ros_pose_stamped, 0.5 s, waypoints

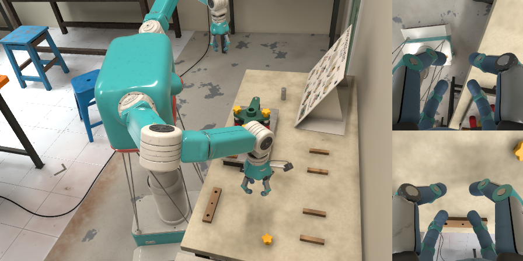R 388 -426 119, -1 1 -100, -88 -47 0, 41, tips 0 -27 123, 28 0 123, 0 27 123, -27 0 123. L 337 323 212, -1 -1 -100, 77 63 -1, 41, tips 0 27 123, 27 0 123, 0 -27 123, -27 0 124. Base. Camera 290 -1119 983, -7 75 -66, 99 -2 -13
right_pose: {position: {x: 0.3882, y: -0.4260, z: 0.1192}, orientation: {x: -0.857, y: 0.515, z: 0.005, w: 0.002}}
right_gripper: {position: 0.0411}
right_thumb: {thumb_x: 0.0000, thumb_y: -0.0270, thumb_z: 0.1231}
right_index: {index_x: 0.0277, index_y: 0.0000, index_z: 0.1233}
right_middle: {middle_x: 0.0000, middle_y: 0.0275, middle_z: 0.1229}
right_ring: {ring_x: -0.0272, ring_y: 0.0000, ring_z: 0.1234}
left_pose: {position: {x: 0.3372, y: 0.3233, z: 0.2118}, orientation: {x: -0.429, y: -0.903, z: 0.004, w: 0.003}}
left_gripper: {position: 0.0405}
left_thumb: {thumb_x: 0.0000, thumb_y: 0.0271, thumb_z: 0.1229}
left_index: {index_x: 0.0274, index_y: 0.0000, index_z: 0.1231}
left_middle: {middle_x: 0.0000, middle_y: -0.0269, middle_z: 0.1228}
left_ring: {ring_x: -0.0271, ring_y: 0.0000, ring_z: 0.1235}
base: {forward: 0.0000, left: 0.0000, turn_left: 0.000}

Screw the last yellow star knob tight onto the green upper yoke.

right_pose: {position: {x: 0.3951, y: -0.5515, z: 0.0628}, orientation: {x: -0.911, y: 0.412, z: 0.004, w: -0.001}}
right_thumb: {thumb_x: 0.0000, thumb_y: -0.0271, thumb_z: 0.1226}
right_index: {index_x: 0.0283, index_y: 0.0000, index_z: 0.1230}
right_middle: {middle_x: 0.0000, middle_y: 0.0273, middle_z: 0.1230}
right_ring: {ring_x: -0.0274, ring_y: 0.0000, ring_z: 0.1235}
left_pose: {position: {x: 0.3374, y: 0.3233, z: 0.2116}, orientation: {x: -0.429, y: -0.903, z: 0.004, w: 0.004}}
left_gripper: {position: 0.0412}
left_thumb: {thumb_x: 0.0000, thumb_y: 0.0271, thumb_z: 0.1238}
left_index: {index_x: 0.0280, index_y: 0.0000, index_z: 0.1230}
left_middle: {middle_x: 0.0000, middle_y: -0.0270, middle_z: 0.1227}
left_ring: {ring_x: -0.0268, ring_y: 0.0000, ring_z: 0.1235}
